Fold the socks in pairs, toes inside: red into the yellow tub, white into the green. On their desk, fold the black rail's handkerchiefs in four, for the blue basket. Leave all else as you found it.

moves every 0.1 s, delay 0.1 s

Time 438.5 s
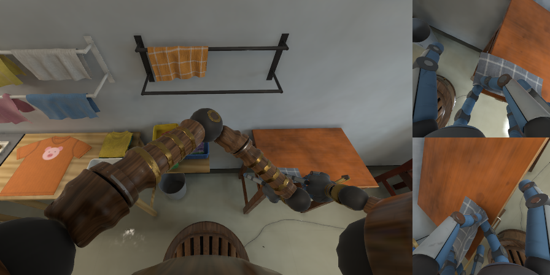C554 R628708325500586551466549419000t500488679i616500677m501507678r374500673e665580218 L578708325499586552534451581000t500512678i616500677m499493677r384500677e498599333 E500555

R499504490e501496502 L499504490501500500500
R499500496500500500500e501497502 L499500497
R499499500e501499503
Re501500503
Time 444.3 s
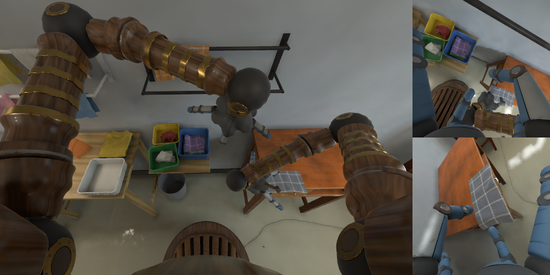C555 R576699328570566528435575488060t500460679i646500657m500540679r356500660e617604331 L519612348500589546533457584054t500537679i646500658m500463679r354500658e424541354 E500555

R482524502503508496500e464517511 L488482507501500500500
R484523502503508497500e469517507 L489483507502500500500
R490514501502505498500 L492489504
R496504500 L497496501
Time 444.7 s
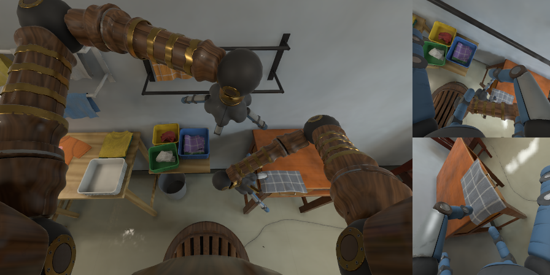C555 R569709329577560522439579499060t500460679i646500657m500540679r356500660e601612337 L514605352501588547533455583054t500537679i646500658m500463679r354500658e417536351 E500555

hold
hold
hold
hold
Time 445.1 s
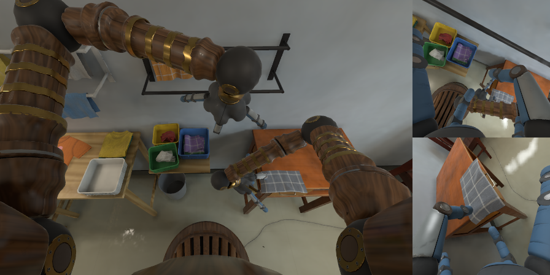C555 R568710329577560522439579500060t500460679i646500657m500540679r356500660e599613337 L514605352500588547533455583054t500537679i646500658m500463679r354500658e416536351 E500554

hold
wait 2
R503506500e495494505
R507512502e491489509
R511513502e496491506 L498500499
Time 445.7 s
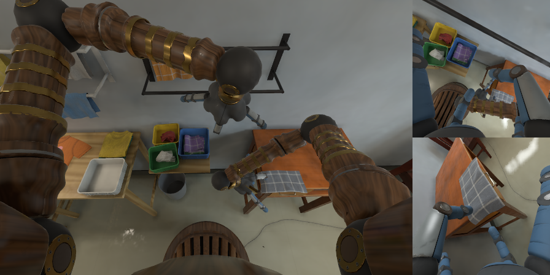C555 R570712330577560522439579500060t500460679i646500657m500540679r356500660e598612338 L514605352500588547533455583054t500537679i646500658m500463679r354500658e416536351 E500555

R513511502500500501500e504495501
R515508501
R516504499
R516501499
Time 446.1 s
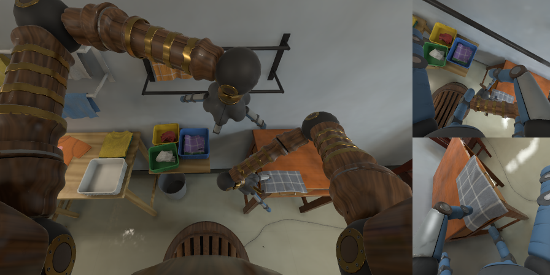C555 R576716330577560522438579499060t500460679i646500657m500540679r356500660e599610339 L514605352500588547533455583054t500537679i646500658m500463679r354500658e416536351 E500555

R514501499
R509500499
hold
hold
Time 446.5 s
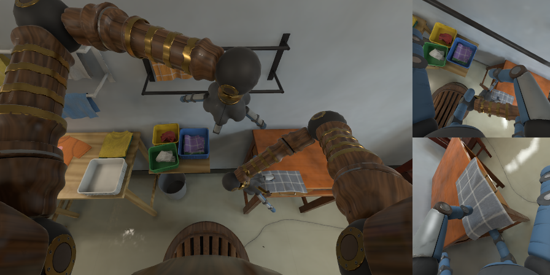C555 R581717330576561522438578499060t500460679i646500657m500540679r356500660e603608338 L514605352500588547533455583054t500537679i646500658m500463679r354500658e416536351 E500555

hold
R498498499500501499500t500505500m500495500r498500498
R496498499
R496498499t500505500m500495500
R496497499t500505500m500495500r497500497
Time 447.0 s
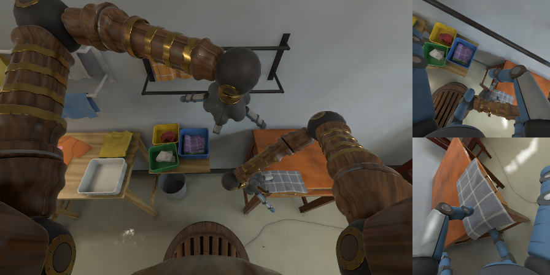C555 R580717330577560521439579500054t500464679i646500657m500537679r357500661e602608338 L514605352500588547533455583054t500537679i646500658m500463679r354500658e416536351 E500554

R496497499t500505500m500495500
R497498499t500505500m500495500
R497498499t500505500m500494500
R497498500t500505500m500494500
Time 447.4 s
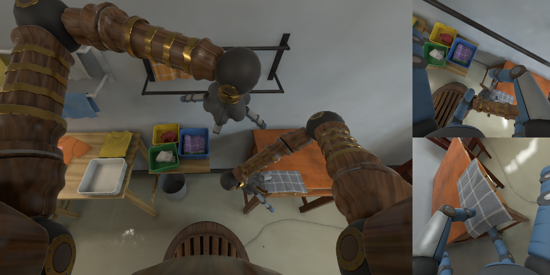C555 R579716330577560521439579500042t500470679i646500657m500531679r358500661e602608338 L514605352500588547533455583054t500537679i646500658m500463679r354500658e416536351 E500554

R497497500t500505500m500494500
R498497499t500505500m500494500
R498498499t500505500m500494500
R498498499t500505500m500494500
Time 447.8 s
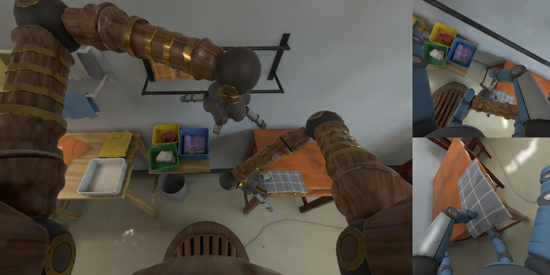C555 R578715330577560521439579500029t500476679i646500657m500525679r358500661e601608338 L514605352500588547533455583054t500537679i646500658m500463679r354500658e416536351 E500554

R498497499t500505500m500494500
R498497499t500505500m500494499
R498498499t500505500m500493499
Rt500505500m500494500
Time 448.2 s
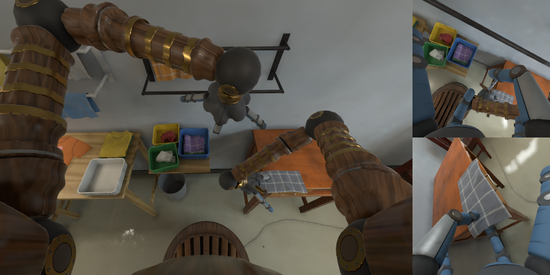C555 R577714330577560521439579500016t500482679i646500657m500518679r358500661e601608338 L514605352500588547533455583054t500537679i646500658m500463679r354500658e416536351 E500554

R499498499t500505500m500495500
R499498499t500505500m500494500
R498498499t500505500m500494500
Rt500506500m500493500
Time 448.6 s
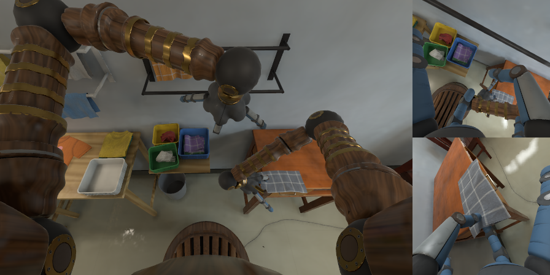C555 R577714330577560521439579500004t500488679i646500657m500512679r358500661e601608338 L514605352500588547533455583054t500537679i646500658m500463679r354500658e416536351 E500554

Rt500506500m500492501
R499499499t500508500m500491499
Rt500508498m500491497
Rt500510494i497500503m500484493r498500498
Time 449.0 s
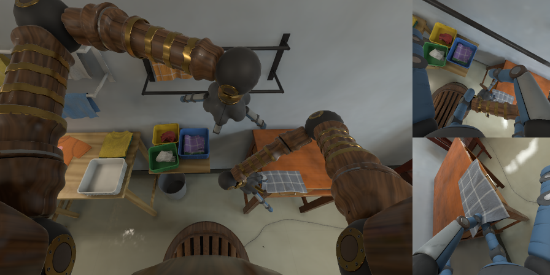C555 R577714330577560521439579500000t500490682i646500657m500510684r358500661e601608338 L514605352500588547533455583054t500537679i646500658m500463679r354500658e416536351 E500554

R500499499t500513491i494500505m500479489r502500502
Rt500514491i492500506m500478489r506500505
Ri492500506r508500506
Ri492500506r508500506
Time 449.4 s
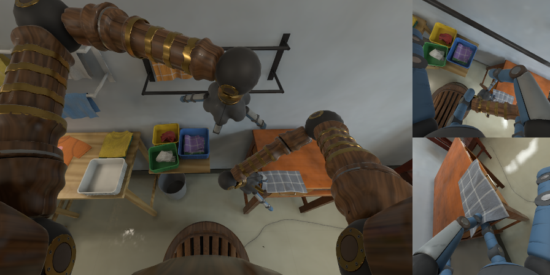C555 R577713330577560521439579500000t500490682i640500662m500509683r361500664e601608338 L514605352500588547533455583054t500537679i646500658m500463679r354500658e416536351 E500554

Ri492500505r506500504
R500497499500500501500i492500505r505500503
R501492499500500506500i492500505r504500503
R502487499500500510500i493500504r505500503
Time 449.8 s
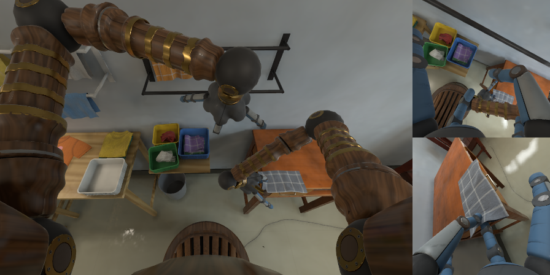C555 R577713330577560521438579500000t500490682i631500668m500508683r370500670e601608338 L514605352500588547533455583054t500537679i646500658m500463679r354500658e416536351 E500555

R505485499500500512500i493500504 L500499498
R507484499500500512500i493500504r501500501
R508485500500500512500i494500503r502500501
R509486500500500511500i494500503e533469489
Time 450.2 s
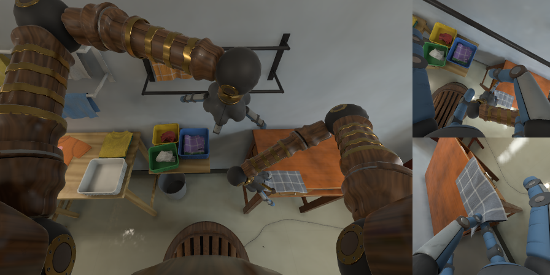C555 R578708330566572521426567500000t500490682i623500673m500508683r374500673e614597336 L514605352500588547533455583054t500537679i646500658m500463679r354500658e416536351 E500554

R511486500500500511500i495500503r501500500
R512487499499500512500r501500500
R513488499499500512500r502500501e545477468
R515488499500500512500r504500502e549485456
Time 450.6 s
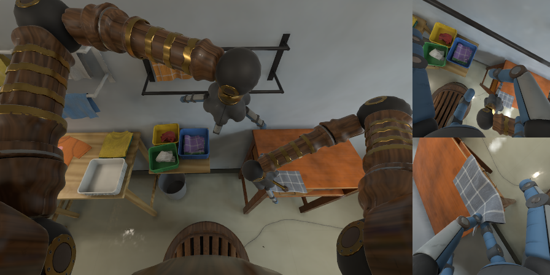C555 R582703330552583521415553499000t500490682i617500677m500508683r376500673e629584329 L514605352500588547533455583054t500537679i646500658m500463679r354500658e416536351 E500554

R516489499500500512500r504500502e549488449
R517490500500500512500e544487447
R517492500501500512500r503500501e537483450
R518492500501500511500r503500501e531476455
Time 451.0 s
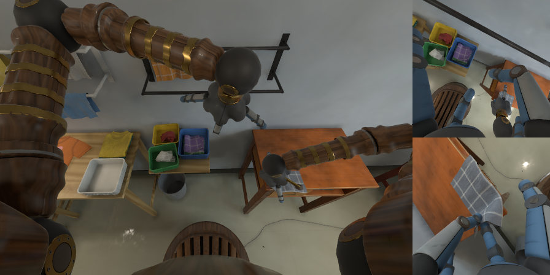C554 R588698330536591520407537499000t500490682i616500677m500508683r380500675e650578308 L514605352500588547533455583054t500537679i646500658m500463679r354500658e415536351 E500555

R519493499500500511500r503500501e530480449
R520494500500500512500r503500501e528486442
R520495500500500512500e523483447
R521496499500500512500e516479456
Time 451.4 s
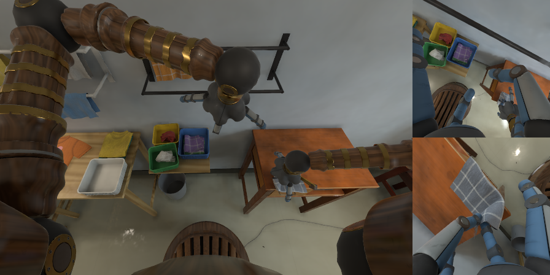C555 R597696331520596521402521500000t500490682i616500677m500508683r384500677e663570285 L514605352500588547533455583054t500537679i646500658m500463679r354500658e415536351 E500555

R520498499500500512500e513484455
R520499500500500512500e511491455
R519500500500500512500
R520501500500500512500
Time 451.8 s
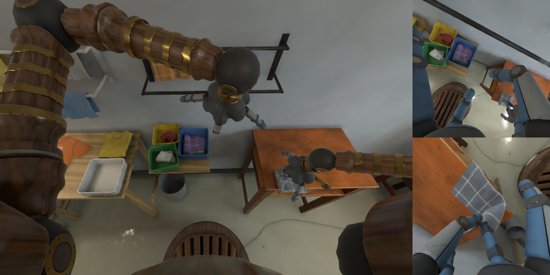C554 R605696331503598520400503499000t500490682i616500677m500508683r385500677e668563266 L513605352500588547533455583054t500537679i646500658m500463679r354500658e415536351 E500555

R520502499500500512500
R519503499500500512500e501487486
R518504500500500512500e501495487
R517505500500500512500e502499487
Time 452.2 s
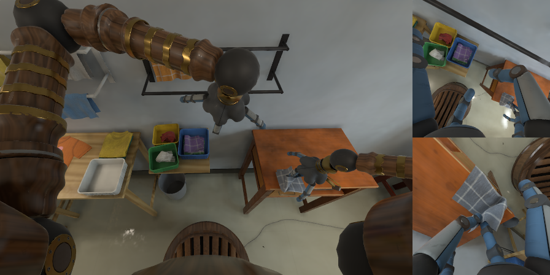C554 R613697331485597520401485499000t500490682i616500677m500508683r385500677e669556258 L513605352500588547533455583054t500537679i646500658m500463679r354500658e415536351 E500554

R516505500501500511500e502508485
R515507499500500511500e503518480
R513508499500500512500e503532474
R511509499500500512500e501542468
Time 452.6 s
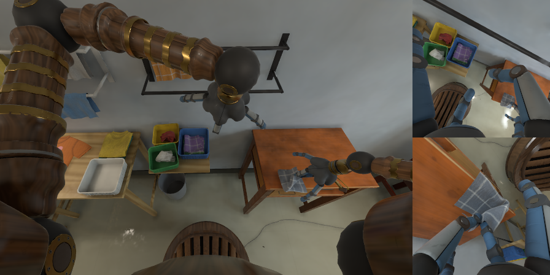C554 R620699331469593520405468500000t500490682i616500677m500508683r385500677e670558250 L513605352500588547533455583054t500537679i646500658m500463679r354500658e414536351 E500555

R510509499500500512500e498547472
R509509499500500512500e496544478
R507510499501500512500e495538486
R505511499501500511500e494537491
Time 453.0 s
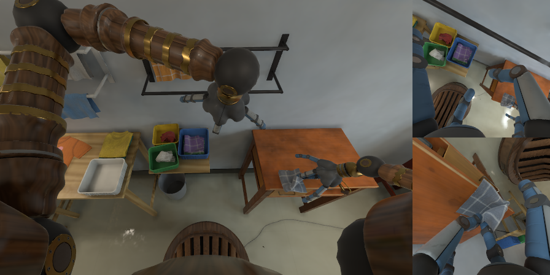C554 R625704331452585520413451500000t500490682i616500677m500508683r385500677e669576238 L513605352500588547533455583054t500537679i646500658m500463679r354500658e414536352 E500554

R504511500500500511500e493537495
R502510499500500510500e493534498
R501505500500500506500
hold
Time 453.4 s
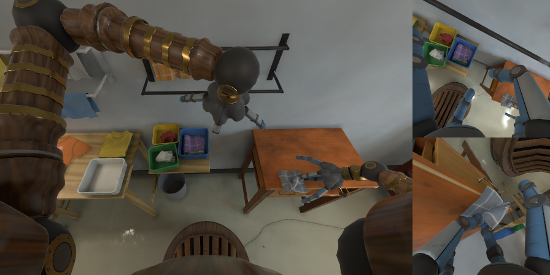C554 R626708331438576521422437499000t500490682i616500677m500508683r385500677e667591234 L513605352500588547533455583054t500537679i646500658m500463679r354500658e414536351 E500555

hold
hold
hold
R500497499502498500500
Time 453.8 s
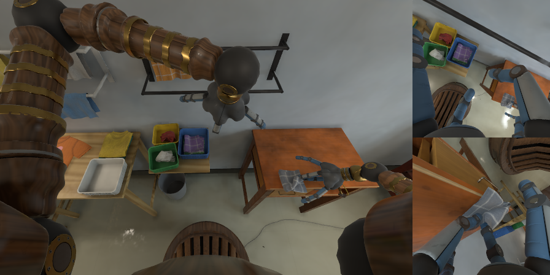C554 R626708332437575520423436499000t500490682i616500677m500508683r385500677e666592234 L513605352500588547533455583054t500537679i646500658m500463679r354500658e414536352 E500554

R501496500504496500500
R502496500505494501500
R503496500506494501500
R503497500506494501500
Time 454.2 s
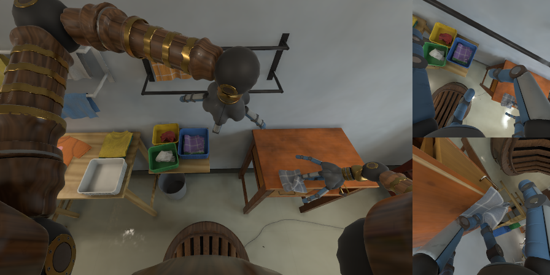C554 R627707332435573520424435492000t500490682i616500677m500508683r385500677e666594233 L513605352500588547533455583054t500537679i646500658m500463679r354500658e414536352 E500554

R502498499506493501500
R502500499507493500500
R502502499506494500500e497509502
R502502499505495501500
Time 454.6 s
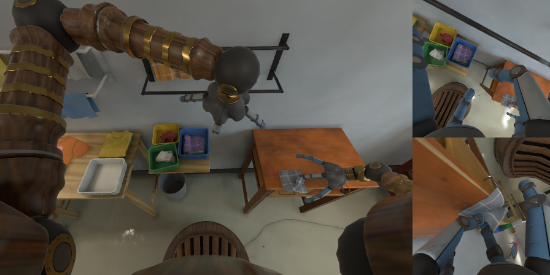C554 R628707332433571521426436478000t500490682i616500677m500508683r385500677e664598231 L513605352500588547533455583054t500537679i646500658m500463679r354500658e414536351 E500555

R502502499504495501500
R501501499503497500500
hold
hold
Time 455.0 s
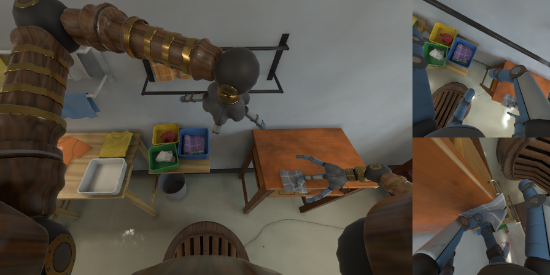C554 R629708332430569520429437469000t500490682i616500677m500508683r385500677e663602232 L513605352500588547533455583054t500537679i646500658m500463679r354500658e414536352 E500555

hold
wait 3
Rt500514492i501500499m500481490r498500499
R499498499t500505495i512500494m500492495r488500494
R499497499t500491498i517500491m500507497r483500491
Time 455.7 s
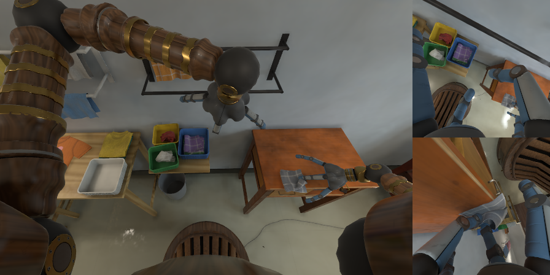C554 R629708332431569520429437469000t500489682i616500677m500508683r384500677e663602231 L513605352500588547533455583054t500537679i646500658m500463679r354500658e414536352 E500554

Rt500488498i522500486m500516497r478500486
R499497499t500484500i518500488m500522498r484500489
R500497499t500492499i515500489m500518499r486500490
R500497499t500499499m500507500
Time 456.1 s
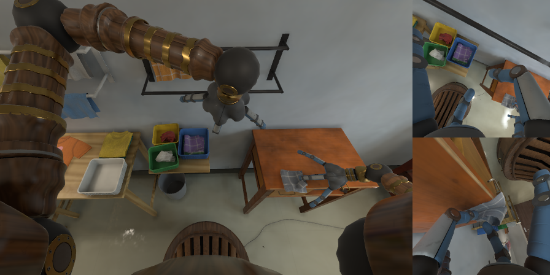C554 R629708332431569520429437469027t500475680i640500662m500521679r361500663e663601231 L513605352500588547533455583054t500537679i646500658m500463679r354500658e414536352 E500554

R500497499r495500496
R501497499
R502498499m500499500r499500499
R504498499i502500498
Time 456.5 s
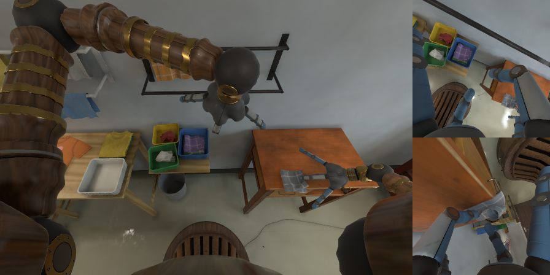C554 R630707332431569520429437469029t500476679i644500659m500525679r355500658e663601231 L513605352500588547533455583054t500537679i646500658m500463679r354500658e414536352 E500554

R506498500e501499506
R508497500
R511497499
R513497499
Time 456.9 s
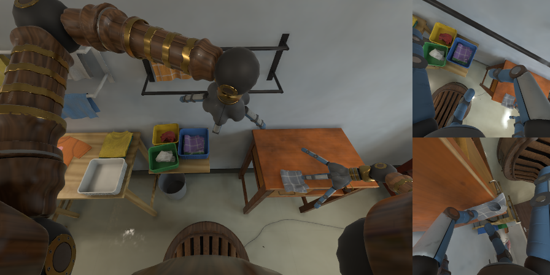C554 R634706332430569520429437469029t500476679i644500659m500524679r354500658e664600232 L513605352500588547533455583054t500537679i646500658m500463679r354500658e414536352 E500554

R515496500
R516493500e502497507
R515491499e503494507
R514488499
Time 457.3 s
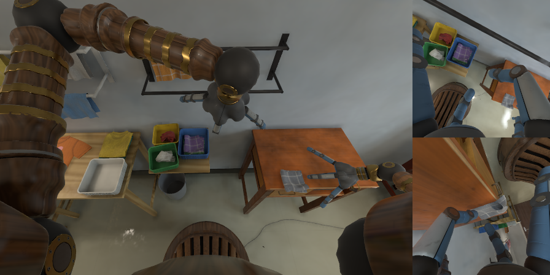C554 R641704332430569521429437469028t500476679i644500660m500524679r354500658e664600233 L513605352500588547533455583054t500537679i646500658m500463679r354500658e414536352 E500555

R512486499
R507490499
hold
hold
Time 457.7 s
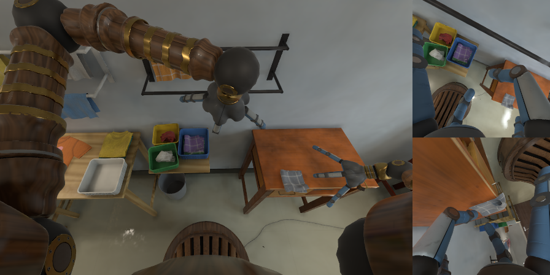C554 R645700332431569521429437469028t500476679i644500660m500524679r354500658e665597233 L513605352500588547533455583054t500537679i646500658m500463679r354500658e414536352 E500555

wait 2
R502491501501498498500t500495500m500505500 L507509492501500500500t500506500m500494500
R506482502502497496500t500492500m500508500 L515519485502500500500
R507478503503497495500m500507500e505483500 L518524482503499500500
R506477503503497495500e505482500 L518523482
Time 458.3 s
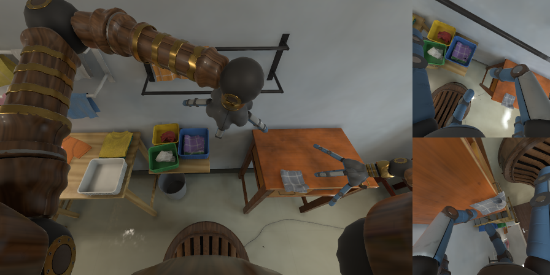C554 R646697332432571520428440467036t500472679i644500660m500527679r354500658e666594232 L517609349500587548533454582063t500542679i646500658m500459679r354500658e420538353 E500555

R504476504503497495500e504482500 L518523482502500499500
R503474504503497495500e504481501 L518524482503500499500
R502473504504496495500e503482500 L519525482503500499500e541507501
R502472505504496495500e503483500 L520524482503499499500e542494498
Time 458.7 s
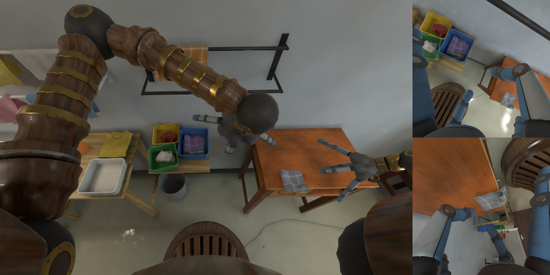C554 R649687335437575520425447461044t500468679i644500660m500532679r354500658e667585231 L525620342500585552532451581066t500543679i646500658m500457679r354500658e435543356 E500554

R501471505503496495500e503481500 L520523483503499499500e542498497
R500469505503496495500e503479500 L519523483503500499500e539510498
R498467506504496494500e502478499 L518524484502500499500
R497465507505495493500e502475500 L518523486502500499500
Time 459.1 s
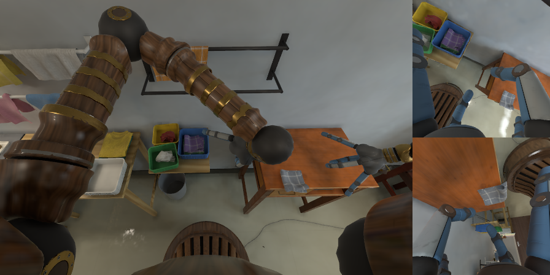C554 R650675337442579520423455454044t500468679i644500660m500532679r354500658e668575230 L534631335500583556530446579066t500543679i646500658m500457679r354500658e453543355 E500555

R494463507505495493500e501474500 L519523486503500499500
R492461508505495492500e500473498 L520523486503499499500
R489458508506494492500e499470498 L520523486503499499500
R485457509506494492500e499470501 L519524486503500500500e536508489
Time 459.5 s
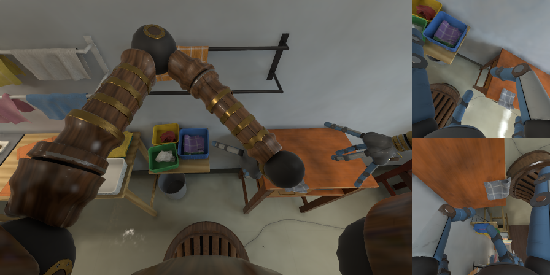C554 R648659341450584522422469445044t500468679i644500660m500532679r354500658e669562228 L543641330500580559529443577066t500543679i646500658m500457679r354500658e468551352 E500554

R483454510505494491500e498468502 L519521486503500499500e539496485
R481454509505494491500e497468503 L519521487503500499500e536504485
R479455510506494492500e496469503 L519522487502500499500e529516487
R477454511506494492500e494467504 L519521488502500499500
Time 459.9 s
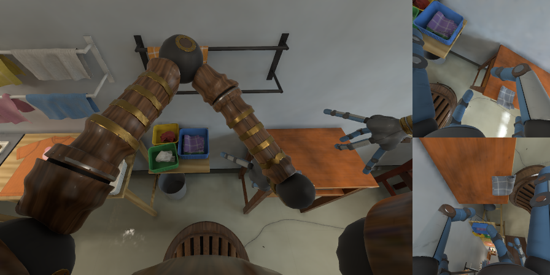C554 R642640346460588525425484436044t500468679i644500660m500532679r354500658e667547228 L552652325500577563528439574066t500543679i646500658m500457679r354500658e484554347 E500554

R476456511506493491500e493468506 L519521489503499499500
R475458511506493491500e493471506 L519520490503500499500
R475461510505494492500e493474507 L519519490503500499500
R474463510505495493500e496486506 L519518490503500499500
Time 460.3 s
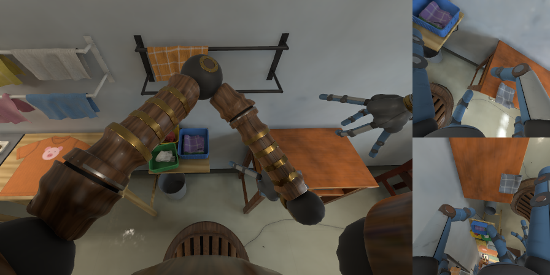C554 R632621351470591529430500428044t500468679i644500660m500532679r354500658e664531230 L561661320500575566527436572066t500543679i646500658m500457679r354500658e496563341 E500555

R472464510505495494500e503507506 L519518490503500499500
R469464509504496495500e506514509 L519518491502500499500
R466464509503496496500e506513514 L519517491502500499500
R463464509503496495500e506512519 L518516491502500499500
